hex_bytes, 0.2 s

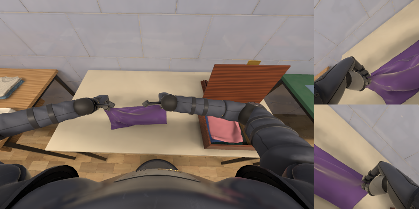R 29 581 365, 0 100 2, -8 -2 100, 0, tips 14 37 125, 20 51 126, 4 52 126, -13 47 122, -28 49 110. L -289 573 344, 0 100 3, 7 3 -100, 0, tips 14 -39 124, 18 -53 126, 4 -50 126, -13 -47 122, -27 -49 110. Base. Head 0 57. Camera 708, 0 84 54, 100 0 0

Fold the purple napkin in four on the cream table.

7D68787167E67FF814FFF80080080080080080080080080080080080080080080082073E71781A803815FF6800800800800800800800800800800800800800800800800800800800800
